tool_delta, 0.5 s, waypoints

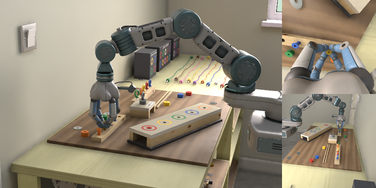R -115 557 1528, 0 100 0, -79 0 -62, 6, tips 0 -13 155, 12 0 156, 0 13 156, -13 0 156. Base. Camera 614, 1 28 96, 100 -3 0

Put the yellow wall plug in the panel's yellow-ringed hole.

R510488465500500500494t500507497i488500494m500489494r511500494 B500500500
